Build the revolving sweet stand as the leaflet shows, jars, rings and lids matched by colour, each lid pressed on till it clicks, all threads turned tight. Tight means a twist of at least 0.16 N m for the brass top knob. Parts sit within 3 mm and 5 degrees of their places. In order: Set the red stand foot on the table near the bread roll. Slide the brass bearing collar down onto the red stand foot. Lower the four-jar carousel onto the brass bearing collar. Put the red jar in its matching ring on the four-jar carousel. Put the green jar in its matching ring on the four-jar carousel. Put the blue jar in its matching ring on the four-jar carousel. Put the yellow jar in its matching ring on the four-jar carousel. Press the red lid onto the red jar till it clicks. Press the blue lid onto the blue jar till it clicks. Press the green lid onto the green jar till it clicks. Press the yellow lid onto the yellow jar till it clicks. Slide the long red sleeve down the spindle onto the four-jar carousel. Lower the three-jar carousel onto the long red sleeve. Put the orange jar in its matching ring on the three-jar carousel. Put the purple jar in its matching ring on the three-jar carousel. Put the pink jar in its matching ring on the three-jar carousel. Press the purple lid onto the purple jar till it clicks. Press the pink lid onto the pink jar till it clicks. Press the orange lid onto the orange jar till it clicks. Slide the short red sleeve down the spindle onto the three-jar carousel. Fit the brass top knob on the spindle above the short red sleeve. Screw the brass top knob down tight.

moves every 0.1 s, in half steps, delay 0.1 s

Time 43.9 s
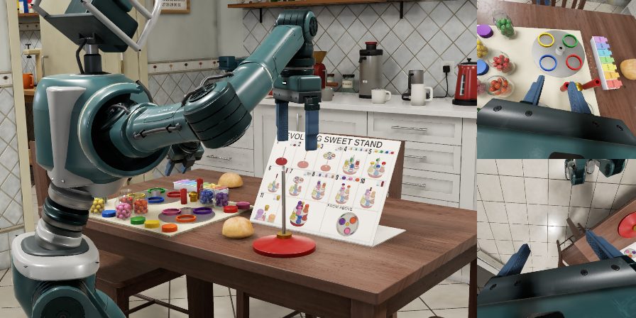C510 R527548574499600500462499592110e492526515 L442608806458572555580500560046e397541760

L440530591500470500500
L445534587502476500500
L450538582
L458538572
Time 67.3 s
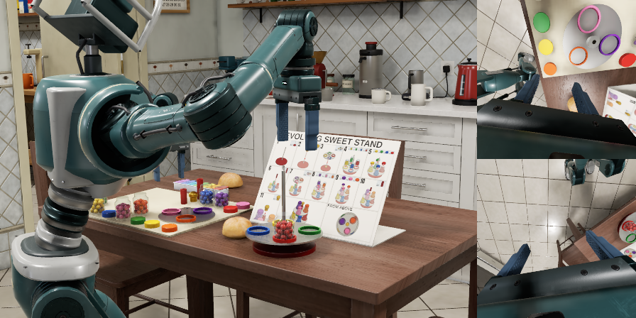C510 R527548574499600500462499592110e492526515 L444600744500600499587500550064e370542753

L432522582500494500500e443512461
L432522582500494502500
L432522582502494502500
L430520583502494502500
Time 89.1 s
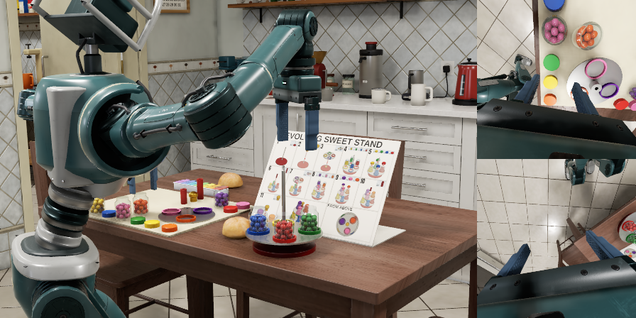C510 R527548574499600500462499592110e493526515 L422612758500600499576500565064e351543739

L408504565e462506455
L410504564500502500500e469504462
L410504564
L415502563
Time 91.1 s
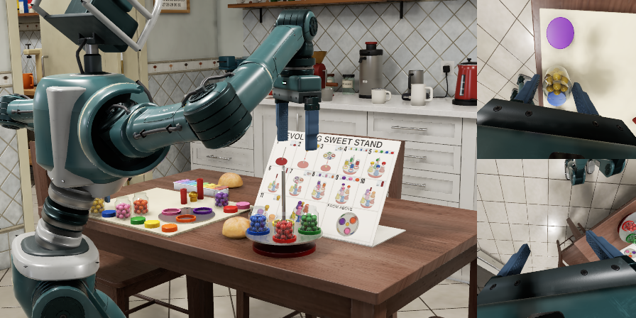C510 R527548574499600500462499592110e493526515 L383628785500600500577500564064e342547729

L500498500500500500475
hold
hold
hold
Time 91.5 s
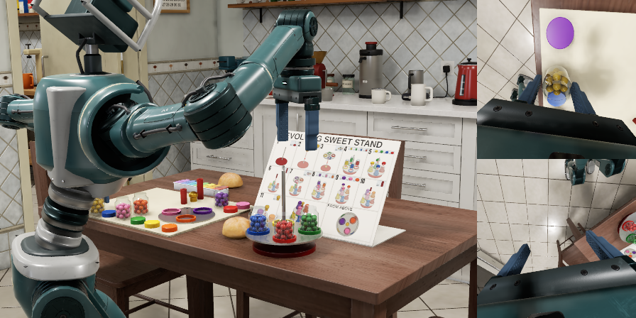C510 R527548574499600500462499592110e493526515 L383628785500600500577500564052e342547729

hold
hold
L500498500
L500480500
L503458497
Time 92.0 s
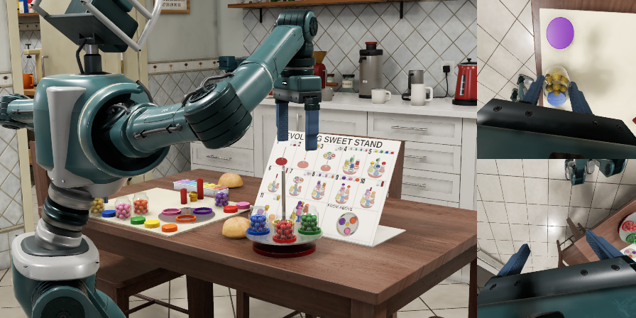C510 R527548574499600500462499592110e493526515 L383628785500600500577500564049e342547729

L518436490
L535424482e494488493
L557430469498502500500e500492502
L575442459e506494511
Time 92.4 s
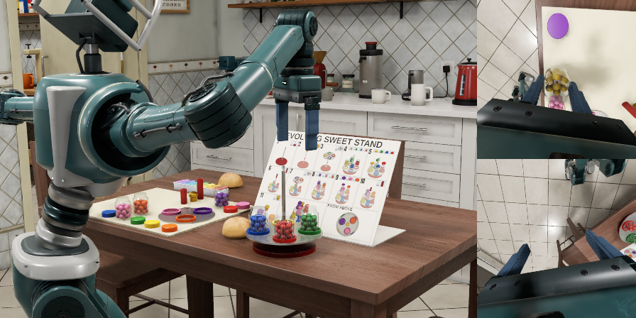C510 R527548574499600500462499592110e493526515 L388614783500600500577500564049e341544727

L588458452e515496521
L596470451e526500533
L600482450500502498500
L601490448
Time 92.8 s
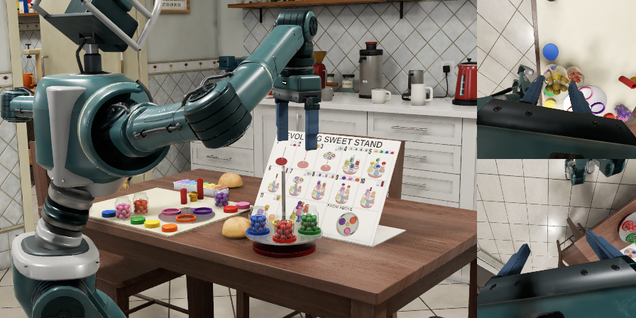C510 R527548574500600500462499592110e493526515 L407606773500600500578500563049e344543732

L599494448
L599498448
L600502450498502500500
L600506450
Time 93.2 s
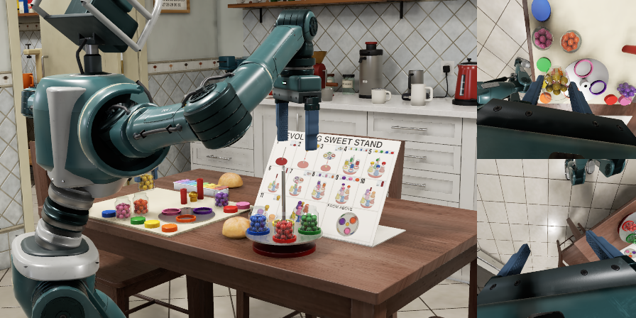C510 R527548574499600500462499592110e493526515 L429605762500600500578500562049e355542743

L599508448500502498500
L599510448
L600510450
L602510449
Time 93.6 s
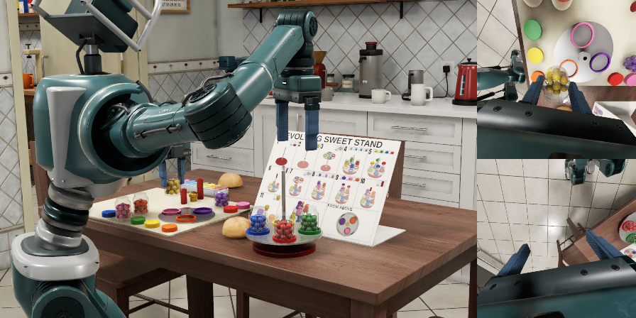C510 R527548574500600500462499592110e493526515 L450607751500600500579500561049e373541754

L600510450500502500500
Re500500500 L600510450e616494518
L600510450
L600510450500502498500
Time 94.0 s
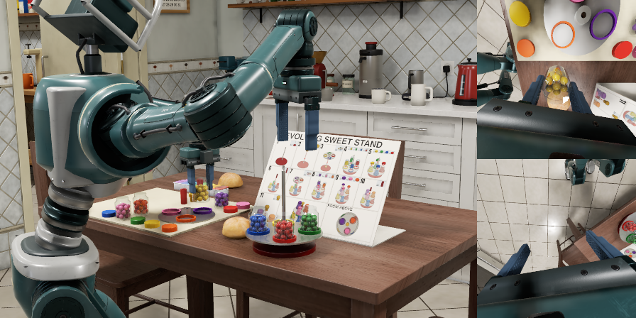C510 R527548574500600500462500592110e493526515 L472609741499600500580500560049e398541760

L599512448
L597508448
L597506448
L600506450500502500500e603500466
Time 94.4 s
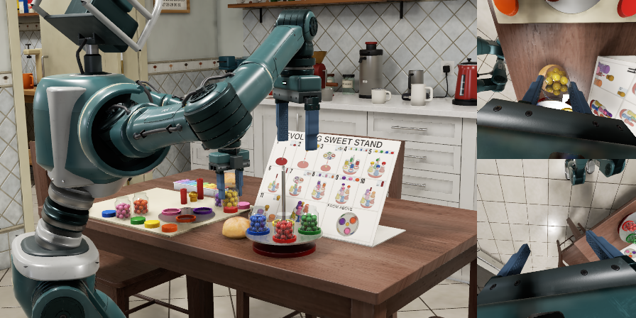C510 R527548574500600500462500592110e493526515 L493611730500600500580500560049e423542758

L600506450e601502456
L597502448500502498500e594504451
L591500450e585502447
L584500455
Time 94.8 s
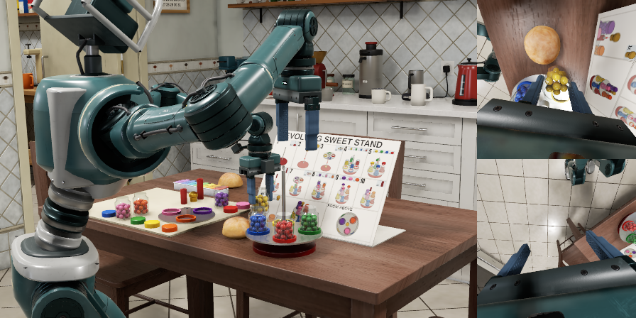C510 R527548574499600500462499592110e493526515 L514612719500600500581501559049e445543749

L568496465
L544500476
L520500490
L505500497
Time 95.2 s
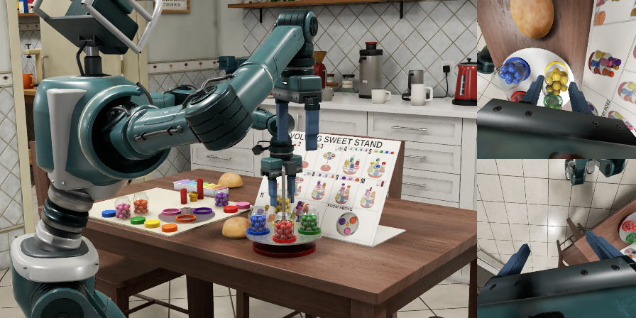C510 R527548574499600500462499592110e493527515 L527612713500600500581500559049e458544739

hold
hold
L500512498
L500524498
L500526498
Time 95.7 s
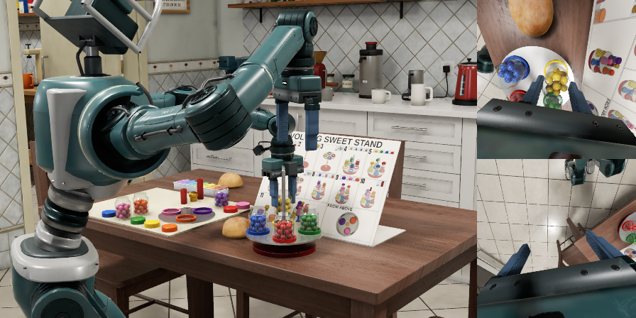C510 R527548574499600500462499592110e493527515 L527613712500600499581500559049e459544739

L500520500
L500518500
L500516500
L500510500
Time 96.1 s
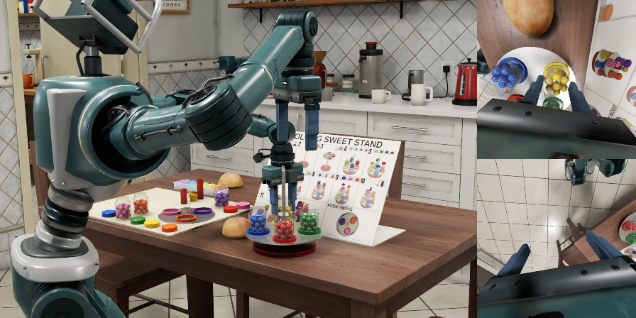C510 R527548574499600500462499592110e493527515 L527618712500600500581500559049e459547738

hold
hold
L500502500500500500515
hold
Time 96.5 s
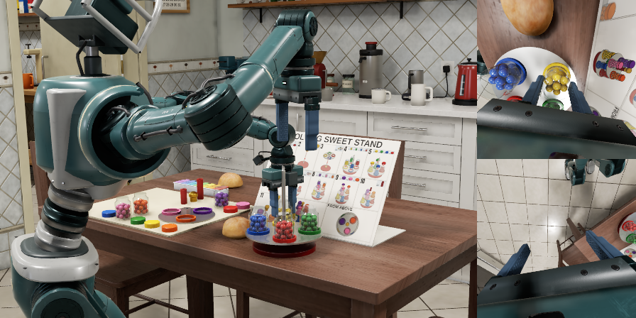C510 R527548574499600500462499592110e493527515 L527619712500600500581500559049e459548738

hold
hold
L500490500
L498476502
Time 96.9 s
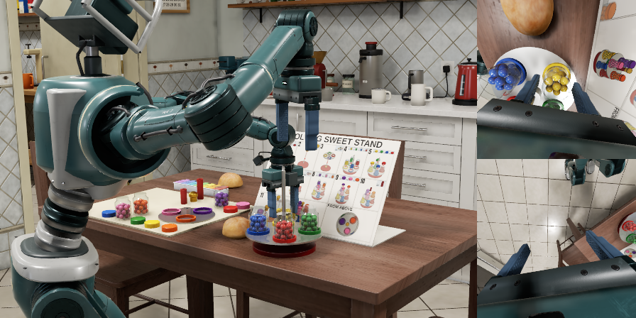C510 R527548574499600500462499592110e493527515 L527619712500600500581500559064e459548738

L493468514500504500500
L482468532500510500500
L471470555500516500500
L463470574500520500500e450478542
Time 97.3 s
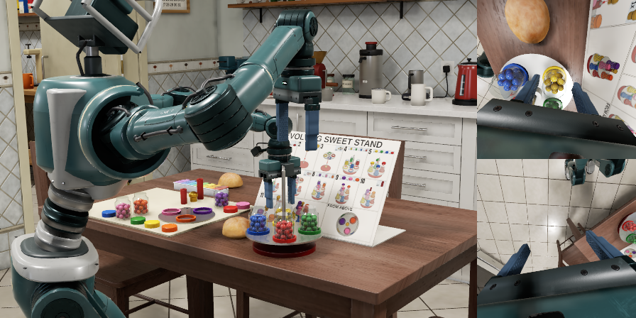C510 R527548574499600500462499592110e493527515 L525613717500600500584500555064e456545741

L455472585500524500495e446480542
L452478590500524500500e439484542
L451488594502524502500
L453494594502524502500
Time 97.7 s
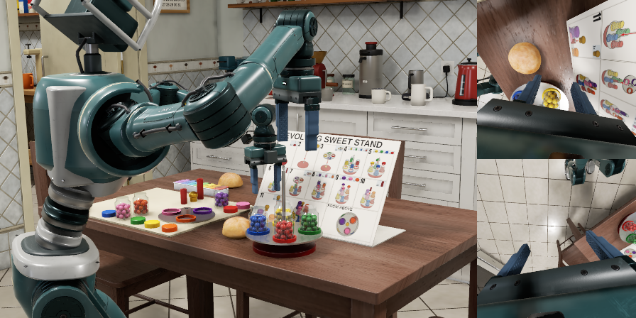C510 R527548574499600500462499592110e492526515 L515608735500600499592500540059e444541750

L452500592500524500500
L452508592500524500500
L452516592500524500500
L454524592502524500500e460506515
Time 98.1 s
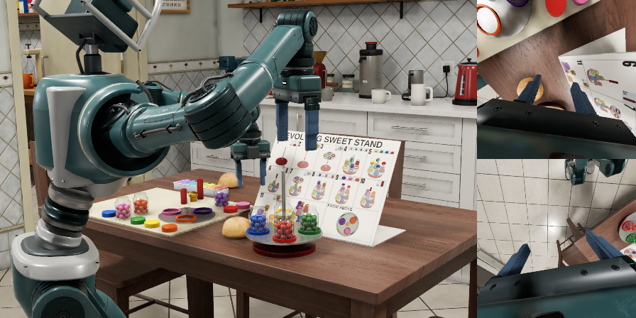C510 R527548574499600500462499592110e493526515 L504608755500600500597500522059e432542756

L453532588502524500500e466504511
L457538585500524500500
L458546579500522502500
L464552571502520500500
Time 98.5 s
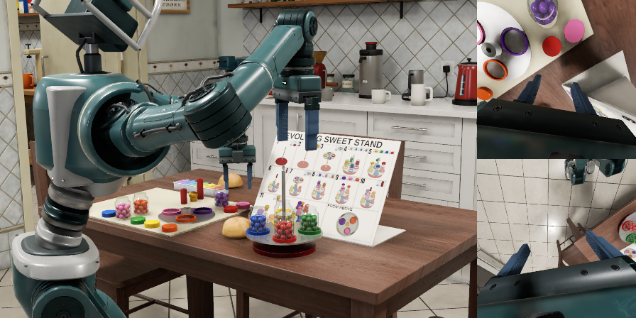C510 R527548574500600500462499592110e492526515 L495615774500600499600500505059e424544758

L473548555502514500500
L481538537
L492522518
L497510507
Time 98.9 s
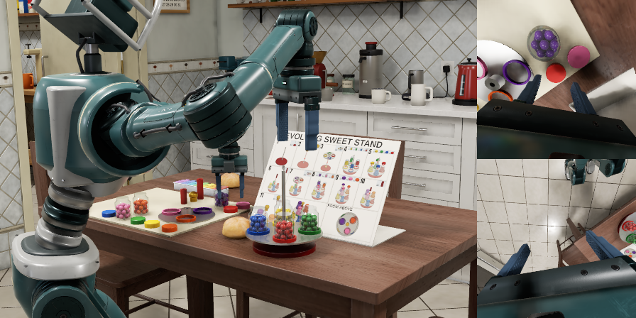C510 R527548574499600500462499592110e492526515 L489625784500600500600500497059e422548758

hold
hold
L500512500
L500526500
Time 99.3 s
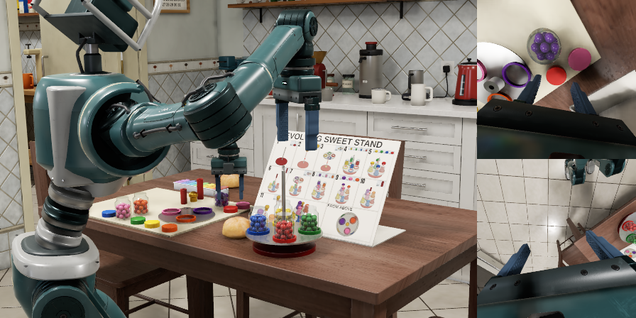C510 R527548574499600500462499592110e492526515 L489625784500600500600500497059e422548758

L500536500
L500538500
L500530500
L500522498
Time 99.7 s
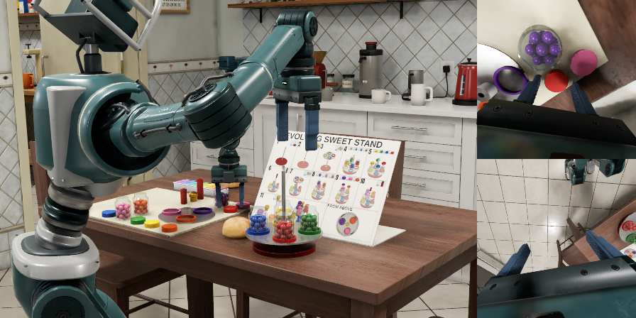C510 R527548574499600500462499592110e492526515 L489633784500600500600500497059e424551757

L500512500
hold
hold
L500500500500500500475
hold
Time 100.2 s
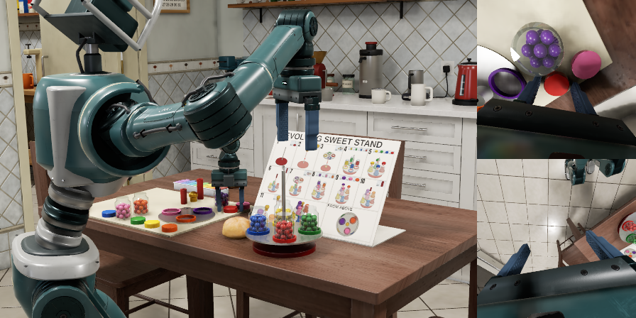C510 R527548574499600500462499592110e492526515 L489635784500600500600500497059e425553757

hold
hold
hold
hold
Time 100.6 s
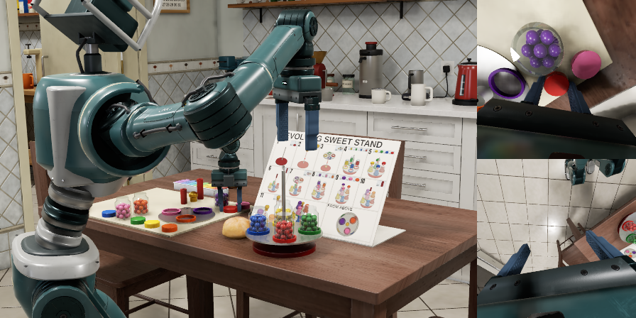C510 R527548574499600500462499592110e492526515 L489635784500600500600500497045e425553757

L500496498
L502478498
L503458493e493478508
L511448473e493470508
L520444451
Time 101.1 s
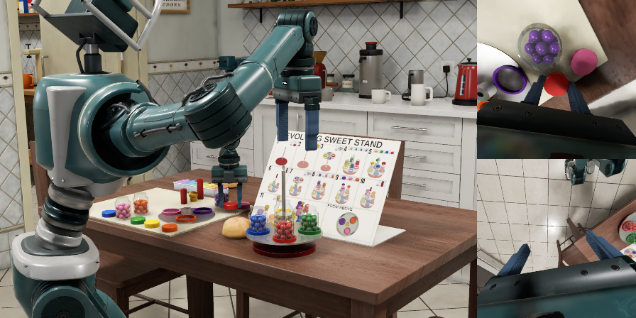C510 R527548574499600500462499592110e493526515 L489631784500600500600500497045e424551758

L527448425
L529456408
L529462396
L528466394498500500500
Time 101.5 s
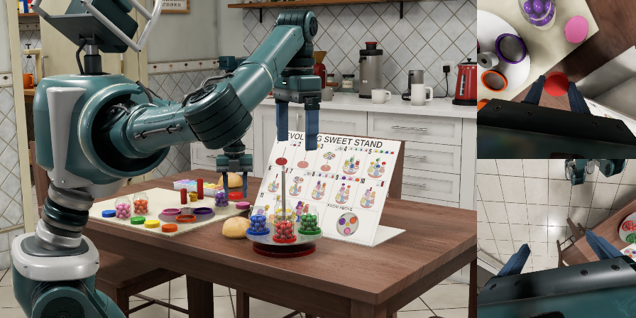C510 R527548574499600500462499592110e493526515 L494620769500600501600500497045e423546758

L524470393e525482495
L520470393
L518468392
L516468392
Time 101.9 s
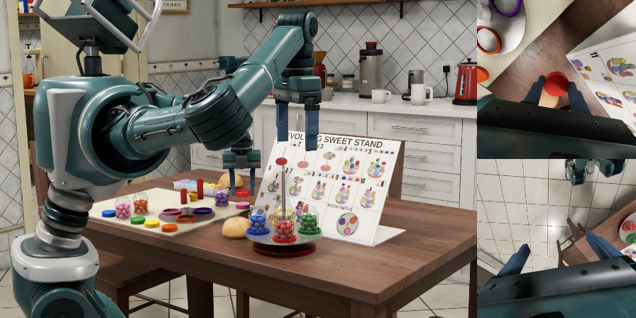C510 R527548574499600500462499592110e493527515 L500613746500600500600500497044e428542757

L514470393
L513468391
L515468390e550486477
L518468392e555482472
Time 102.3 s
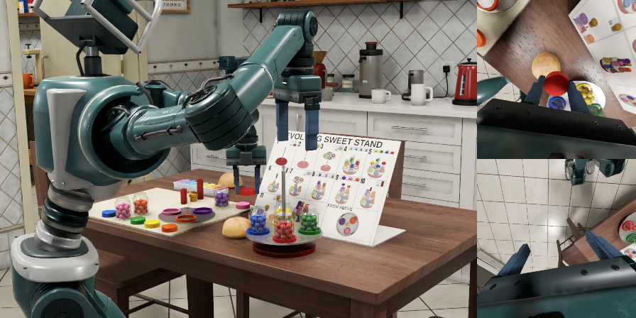C510 R527548574499600500462499592110e493527515 L503606723500600501600500497044e436541754

L520470393498500500500e565484461
L526474394e568488455
L539480395e572492446
L551488403e576494435
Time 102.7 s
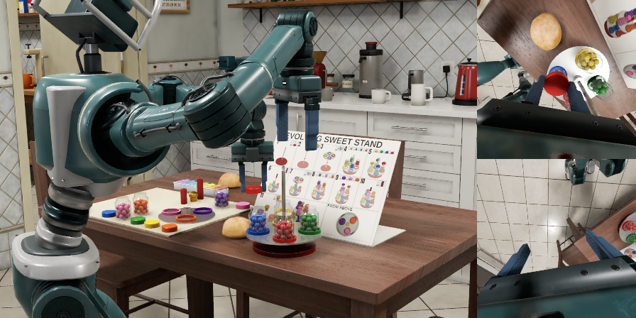C510 R527548574499600500462499592110e493526515 L508600700500600500600500497044e450537746

L562498415
L567506430
L557512453
L543512472
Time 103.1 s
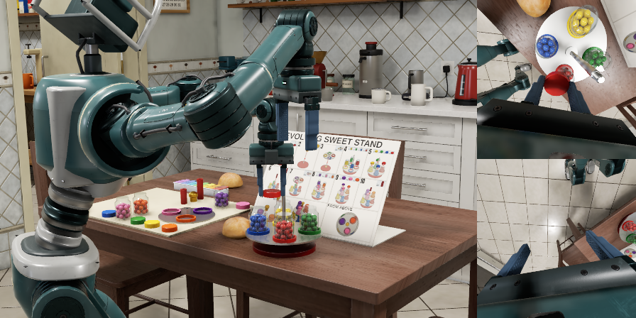C510 R527548574499600500462499592110e493526515 L520599682499600500600501497044e465537731

L522508489
hold
hold
hold
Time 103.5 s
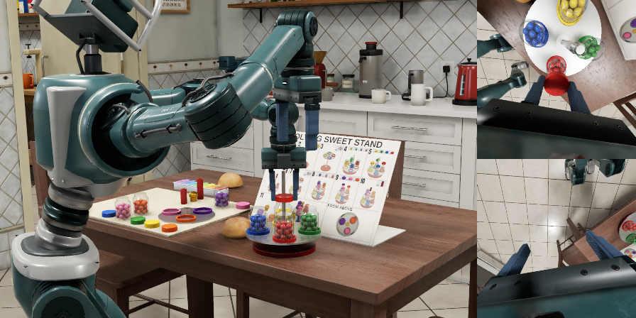C510 R527548574499600500462499592110e493526515 L526600678500600500600500497044e469539726

L500514502
L500530502
L498538502
L498534502
